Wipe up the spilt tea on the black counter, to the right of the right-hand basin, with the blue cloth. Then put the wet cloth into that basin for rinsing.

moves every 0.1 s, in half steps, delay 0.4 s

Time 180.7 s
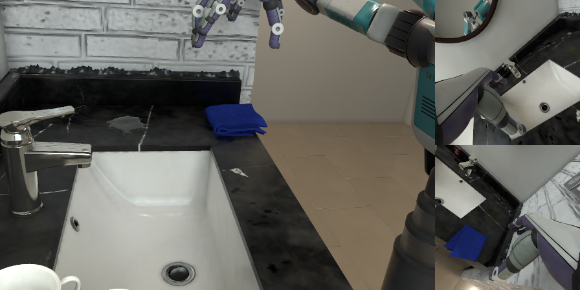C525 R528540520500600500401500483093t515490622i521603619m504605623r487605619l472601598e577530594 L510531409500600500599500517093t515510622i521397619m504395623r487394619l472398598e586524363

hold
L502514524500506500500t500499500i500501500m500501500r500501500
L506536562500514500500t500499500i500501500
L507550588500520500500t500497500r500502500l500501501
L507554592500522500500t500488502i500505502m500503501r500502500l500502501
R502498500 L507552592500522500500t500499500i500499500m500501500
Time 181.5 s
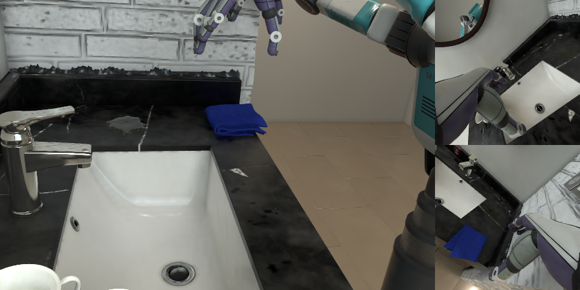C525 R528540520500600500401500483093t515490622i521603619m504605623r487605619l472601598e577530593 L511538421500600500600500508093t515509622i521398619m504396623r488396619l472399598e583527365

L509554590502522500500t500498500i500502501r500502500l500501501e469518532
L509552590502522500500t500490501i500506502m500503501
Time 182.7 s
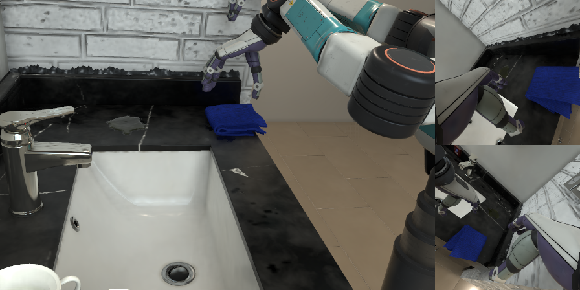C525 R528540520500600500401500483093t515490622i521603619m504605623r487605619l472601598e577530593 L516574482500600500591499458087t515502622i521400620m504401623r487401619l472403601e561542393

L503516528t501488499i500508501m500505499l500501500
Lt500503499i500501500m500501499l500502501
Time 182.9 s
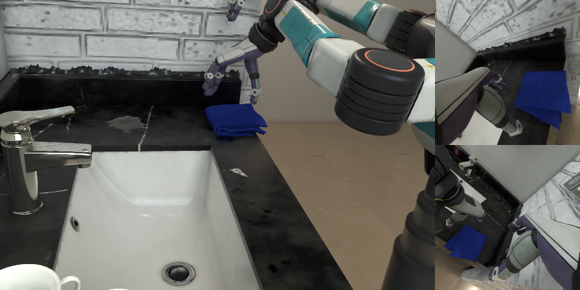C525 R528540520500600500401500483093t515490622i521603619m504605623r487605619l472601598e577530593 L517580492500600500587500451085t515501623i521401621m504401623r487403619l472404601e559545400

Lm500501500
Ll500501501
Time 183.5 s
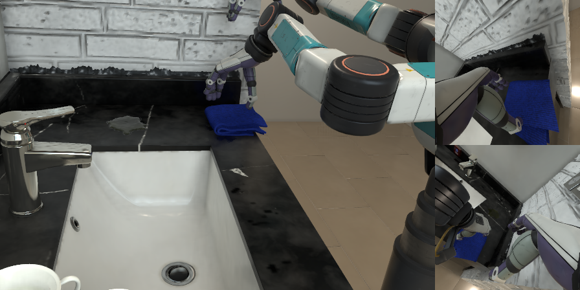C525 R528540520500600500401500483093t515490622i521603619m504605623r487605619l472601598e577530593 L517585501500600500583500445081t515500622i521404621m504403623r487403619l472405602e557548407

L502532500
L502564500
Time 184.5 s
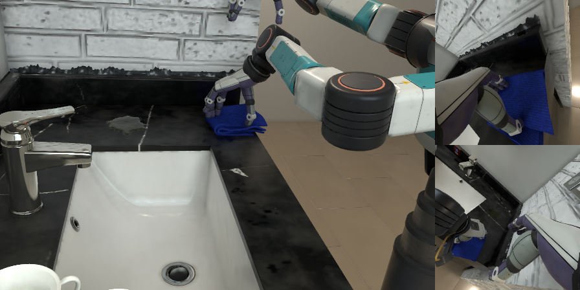C525 R528540520500600500401500483093t515490622i521603619m504605623r487605619l472601598e577530593 L517597501500600500583501445076t515499622i521410623m504406623r487407619l472407603e558554406

Lt500499500i500501500m500501500r500502500l500502501
Lt501480499i499512501m500506500r500505500l501504501
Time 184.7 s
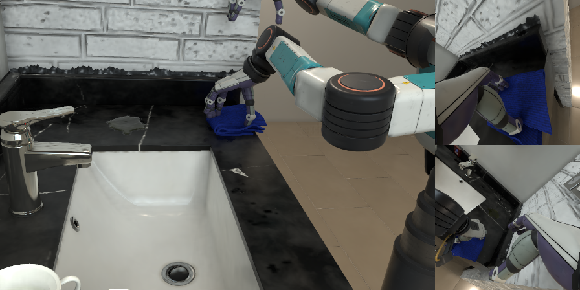C525 R528540520500600500401500483093t515490622i521603619m504605623r487605619l472601598e577530593 L517597501499600500583501445073t515497622i521411623m504408623r487409619l472409604e558554406

L500506500t503462493i499522500m500512499
L498506500t504452486i499529498m500516499r500504500l500503501
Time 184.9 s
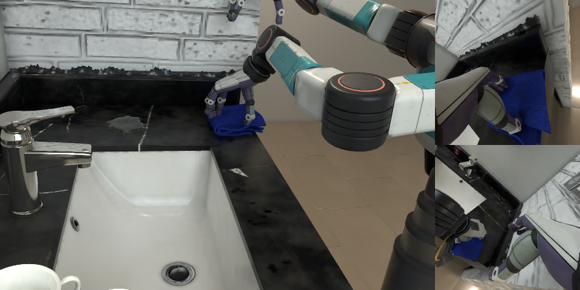C525 R528540520500600500401500483093t515490622i521603619m504605623r487605619l472601598e577530593 L517597501499600500583501445070t515495622i521411623m504409623r487411619l472411604e558554406

Lt504464486i500525496m500514498r500504500l500503501
Lt503476488i500525493m500514498r500506500l500506501
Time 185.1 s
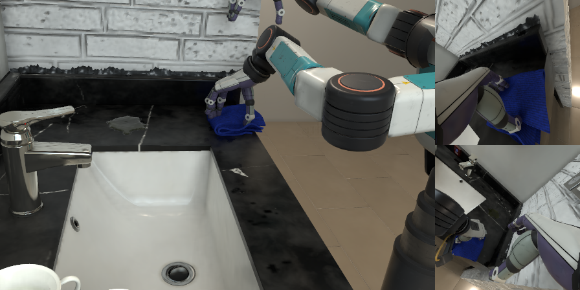C525 R528540520500600500401500483093t515490622i521603619m504605623r487605619l472601598e577530593 L517597501499600500583501445066t515493622i521413623m504410623r487413619l472413605e558554406

L502504500m500512497r500509500l500508502
Li499523493r500509500l500509502
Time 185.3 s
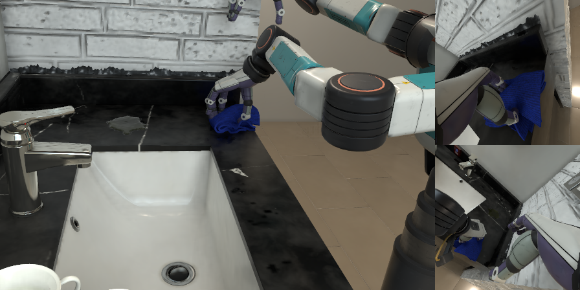C525 R528540520500600500401500483093t515490622i521603619m504605623r487605619l472601598e577530593 L517597501499600500583501445026t516464617i520426624m504420622r487416619l473415605e558555407

Lt502480489m500509498r500507500
Lt503476487i500527492m500513497r500507500l500506500
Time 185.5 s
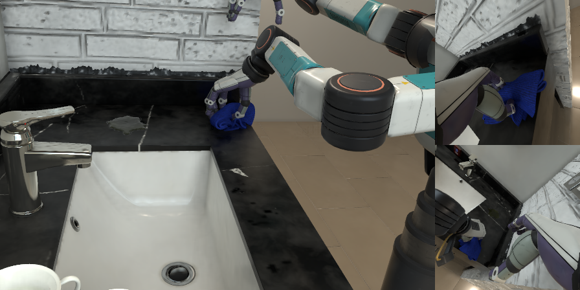C525 R528540520500600500401500483093t515490622i521603619m504605623r487605619l472601598e577530593 L517597501499600500583501445018t517460616i521429623m504425621r488419619l472418606e558555407

Lt503476486i500528492r500508500l500507500
Lt503475486i500529492m501514497r500507500l500506500
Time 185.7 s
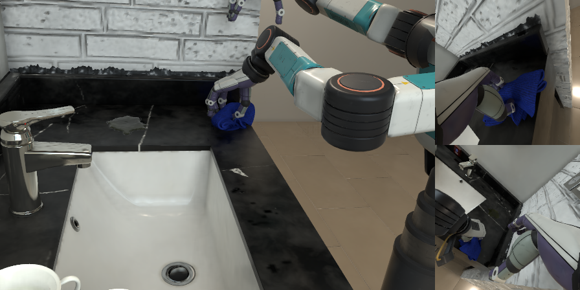C525 R528540520500600500401500483093t515490622i521603619m504605623r487605619l472601598e577530593 L517597501499600500583501445016t517460616i521430623m504427621r487424619l472423607e558555407

Lt503474485i498530491m501515496r500507500l500506500
Lt503473484i498531490m501516496r500506500
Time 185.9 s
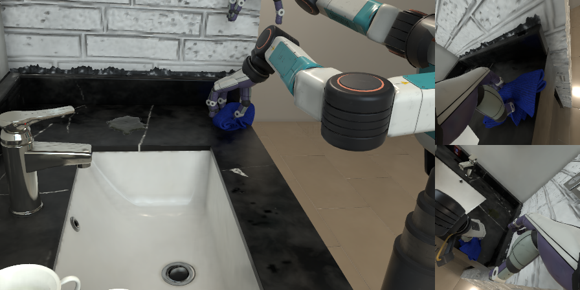C525 R528540520500600500401500483093t515490622i521603619m504605623r487605619l472601598e577530593 L517597501499600500583501445015t517459616i521430623m504428621r487428620l472427608e558555407

Lt503472483i498532490m500516495r500507499l500504500
Lt504471482i503532490l500503500
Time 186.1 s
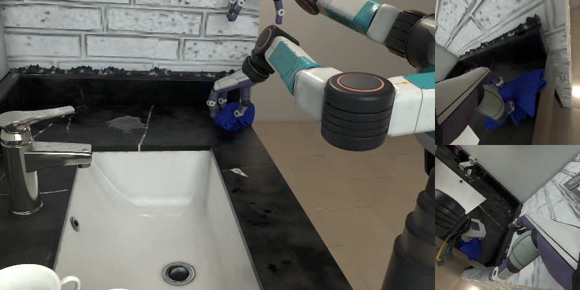C525 R528540520500600500401500483093t515490622i521603619m504605623r487605619l472601598e577530593 L517597501500600500583501445014t518459616i522430623m504429622r487431620l472431608e558554407

Lt504470482i502533490m501516495r501505499l500503500
Lt503469481r501505499
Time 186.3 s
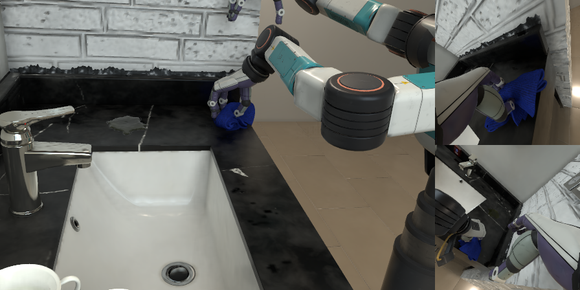C525 R528540520500600500401500483093t515490622i521603619m504605623r487605619l472601598e577530593 L517597501500600500583500445014t517459617i517430623m504431622r487434620l472434608e558554407

L497496496i501534489r501505499l500502500
L487466496500500500500t503467479i499534488m501517494r500506499l500503500
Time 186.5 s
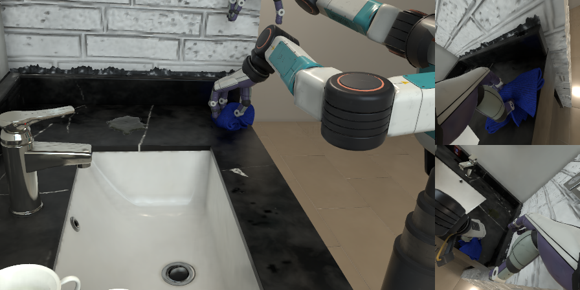C525 R528540520500600500401500483093t515490622i521603619m504605623r487605619l472601598e577530593 L517597501500600500583500445013t519460617i521431623m504432622r487436620l472436608e558554407

L473442495503498504500r500506499
L453444490506496509500t502466479i497534488m500517494
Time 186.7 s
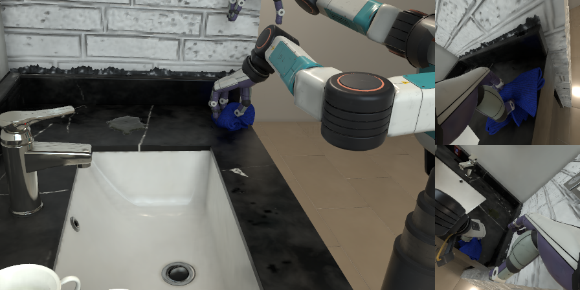C525 R528540520500600500401500483093t515490622i521603619m504605623r487605619l472601598e577530593 L517597501500600500583500445013t519460618i521432623m504433623r487436620l472438608e558554407

L436464486507492515500i499535488r500505499l501501500
L417484483510488522500e503502493
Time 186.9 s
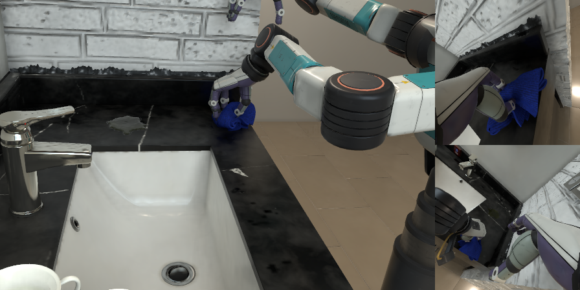C525 R528540520500600500401500483093t515490622i521603619m504605623r487605619l472601598e577530593 L516594501500600500583500445013t520461618i522432624m505434623r487438620l472439608e558553407

L407496483513488528500t503465478m501517493l500501500e503514493
L405502481514488530500r501505499e503524495
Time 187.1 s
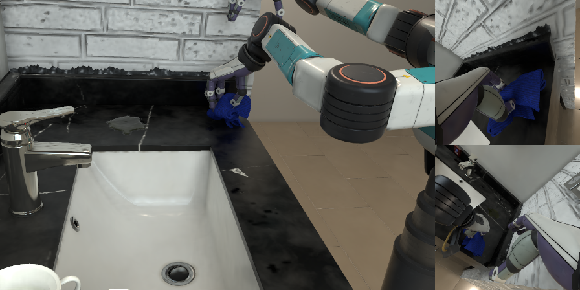C525 R528540520500600500401500483093t515490622i521603619m504605623r487605619l472601598e577530593 L511588500497600502584504446013t519461618i521432623m504434623r487439620l472441608e557550407

L405504481516486530500l500501500e502530502
L405502481516486532500e503532507
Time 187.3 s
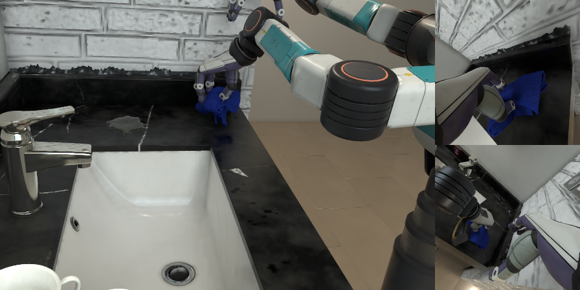C525 R528540520500600500401500483093t515490622i521603619m504605623r487605619l472601598e577530593 L501586498489599505586512450012t519461618i521433623m504434624r487440620l473441608e557550406

L407504481514486530500e503534516
L413512484513488526500e501534524
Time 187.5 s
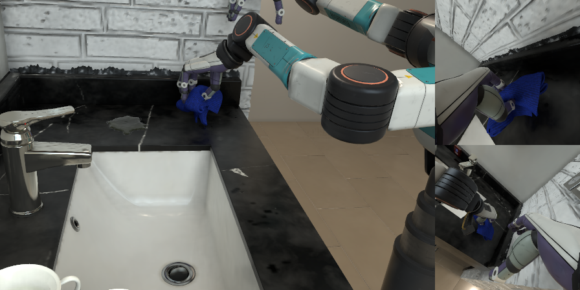C525 R528540520500600500401500483093t515490622i521603619m504605623r487605619l472601598e577530593 L490586496479597509586523454012t518460618i520432623m504434624r487440620l472442608e558553406

L421520491510490522500
L434530494507494515500
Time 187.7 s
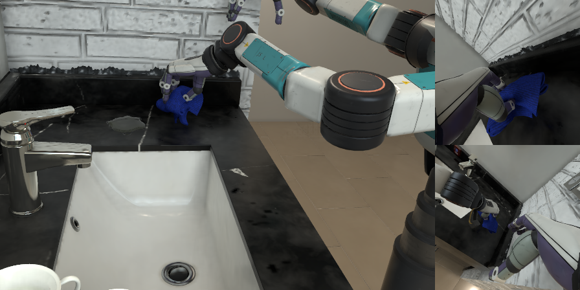C525 R528540520500600500401500483093t515490622i521603619m504605623r487605619l472601598e577530593 L479586495468594513585534461012t518460618i520432623m504434624r487440621l472442608e558555407

L445538498
L449544499r501511496
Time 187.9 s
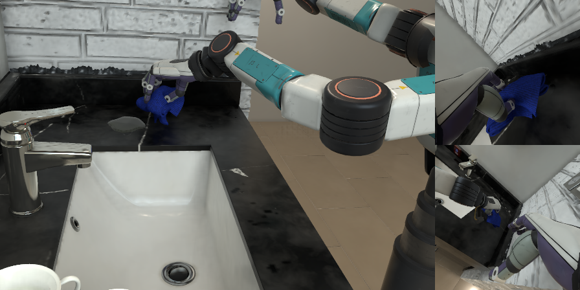C525 R528540520500600500401500483093t515490622i521603619m504605623r487605619l472601598e578530593 L469587493460590516583543466012t518460618i520432623m504434624r487440621l472442608e558559410

L457540500501498504500i499535487
L478524500
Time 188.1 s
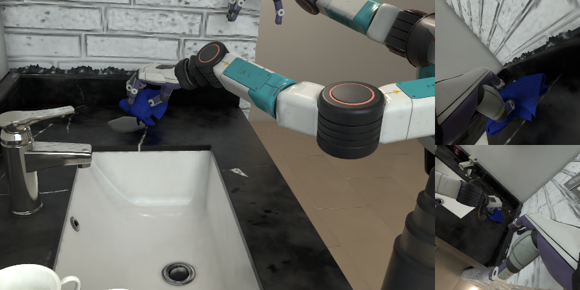C525 R528540520500600500401500483093t515490622i521603619m504605623r487605619l472601598e578530593 L461590492455588517582548469012t518460618i520432623m504434624r487440621l472442608e558561414

hold
hold
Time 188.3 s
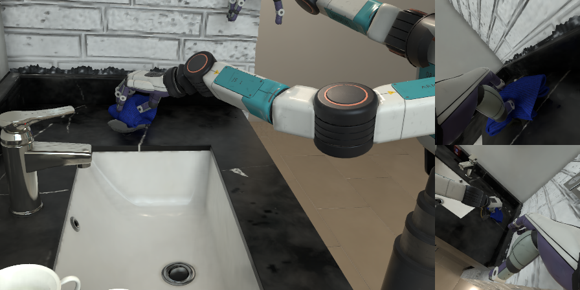C525 R528540520500600500401500483093t515490622i521603619m504605623r487605619l472601598e578530593 L455595492454587517582549469012t518460618i520432623m504434624r487440621l472442608e557563419

hold
L505506503
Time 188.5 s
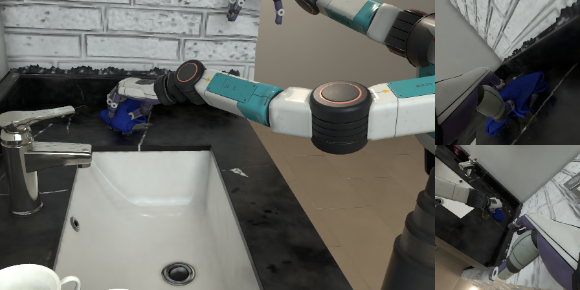C525 R528540520500600500401500483093t515490622i521603619m504605623r487605619l472601598e578530593 L453597492454587517581550470011t519459617i521432623m504434624r487442620l472442608e557563423

hold
L493506493
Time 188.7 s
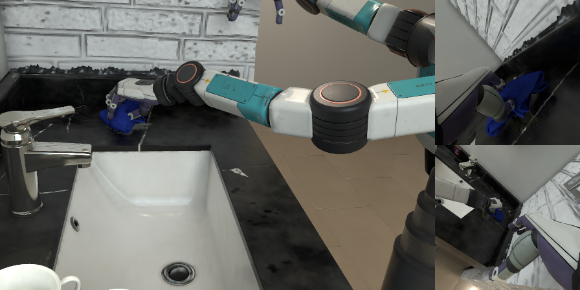C525 R528540520500600500401500483093t515490622i521603619m504605623r487605619l472601598e578530593 L453597492453587517581550470011t519459617i522432624m504434624r487442620l472442608e557563423

L482506481
L494506467
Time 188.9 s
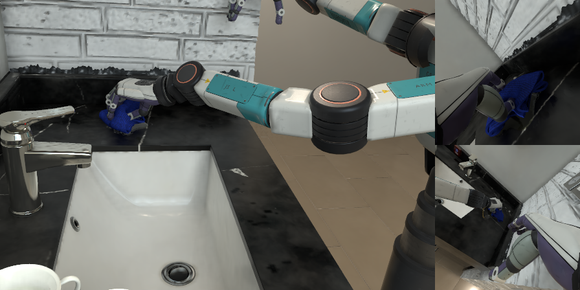C525 R528540520500600500401500483093t515490622i521603619m504605623r487605619l472601598e578530593 L453597492453587517581550470011t519459617i522432624m504434624r487442620l472442608e557564422

L517506460
L536506475e509514441
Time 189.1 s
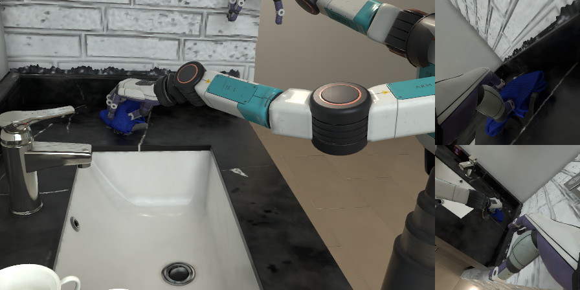C525 R528540520500600500401500483093t515490622i521603619m504605623r487605619l472601598e578530593 L452597492453587518581550470011t519459617i522432624m504434624r487442620l472442608e557564423

L547506499500500500500
L540506529m500518492
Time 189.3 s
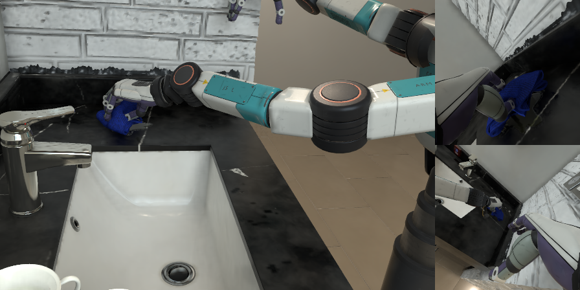C525 R528540520500600500401500483093t515490622i521603619m504605623r487605619l472601598e578530594 L451597489453587517581550470011t519459617i522432624m504434624r487443620l472442608e557563421

L525504548
L503506558
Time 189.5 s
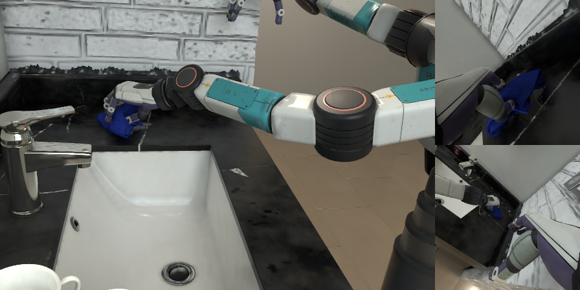C525 R528540520500600500401500483093t515490622i521603619m504605623r487605619l472601598e577530593 L455597485453586517581550470011t519459617i522432624m504434624r487443620l472442608e558565414

L480506557e490486567
L461506540e489470573
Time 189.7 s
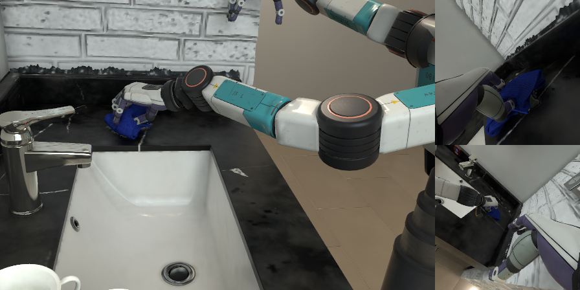C525 R528540520500600500401500483093t515490622i521603619m504605623r487605619l472601598e577530593 L459597487453586517581550470011t519459617i522432624m504434624r487443620l472442608e559566412

L447506520e492470577
L443506490e498478564
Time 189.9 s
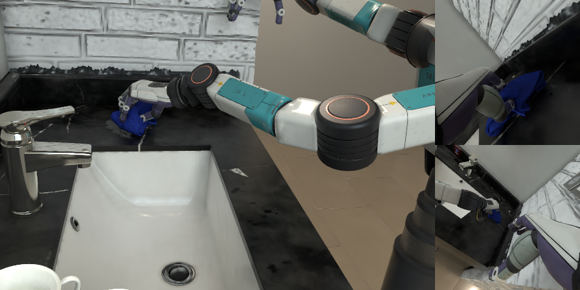C525 R528540520500600500401500483093t515490622i521603619m504605623r487605619l472601598e577530593 L460597493453587517581550470011t519459617i522432624m503434624r487443620l472442608e558566417

L451506465
L467504443
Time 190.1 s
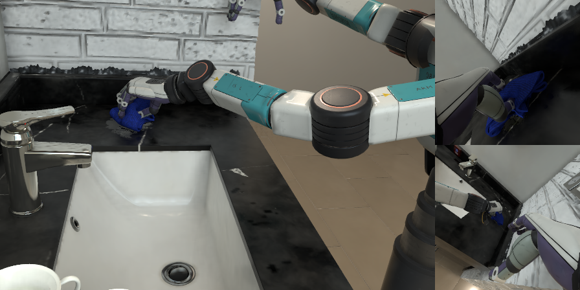C525 R528540520500600500401500483093t515490622i521603619m504605623r487605619l472601598e577530593 L456597498453587518581550470011t519459617i522432624m503434624r487443620l472442608e557563425

L485504434
L510506433
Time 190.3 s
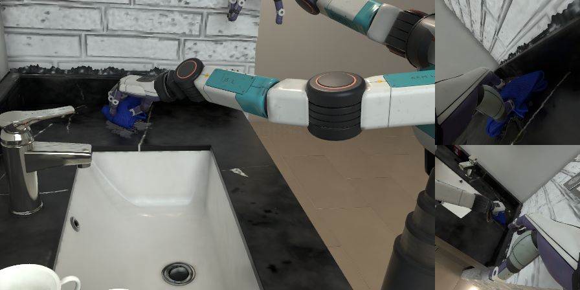C525 R528540520500600500401500483093t515490622i521603619m504605623r487605619l472601598e577530593 L450597498454587518581550469011t519459617i522432624m503434624r487443620l472442608e557560432

L532506443
L552506462
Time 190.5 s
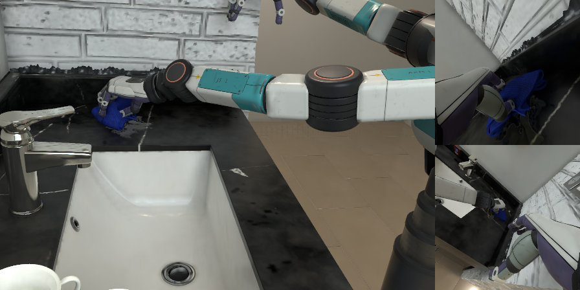C525 R528540520500600500401500483093t515490622i521603619m504605623r487605619l472601598e577530593 L446597493453587518581550469011t519459617i522432624m503434624r487443620l472442608e556559432

L564506482
L563504510e515522450
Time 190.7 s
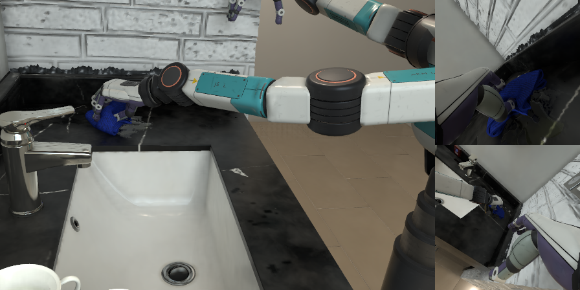C525 R528540520500600500401500483093t515490622i521603619m504605623r487605619l472601598e577530593 L447597485453587518581550469011t519459617i522432624m503434624r487443620l472442608e556559424

L555506534e509516482
L539506556
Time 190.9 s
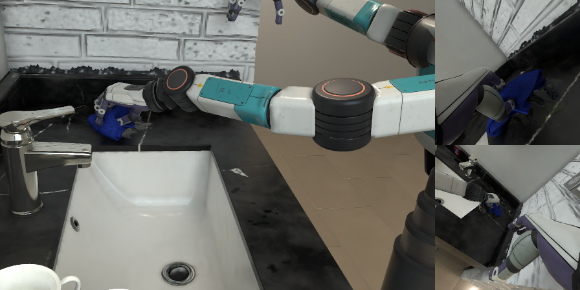C525 R528540520500600500401500483093t515490622i521603619m504605623r487605619l472601598e577530593 L452597481453586517581550470011t519459617i522432624m503434624r487443620l472442608e558562414

L520504565
L499506569
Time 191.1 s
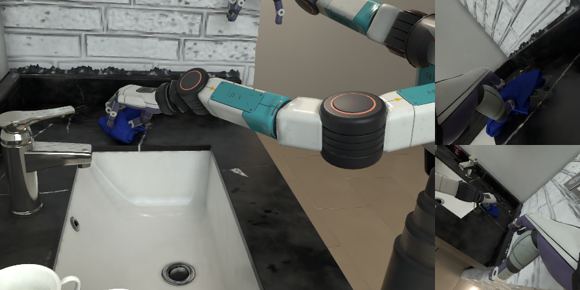C525 R528540520500600500401500483093t515490622i521603619m504605623r487605619l472601598e577530593 L458597481453586517581550470011t519459617i522432624m503434624r487443620l472442608e559564408

L477506563
L458506549
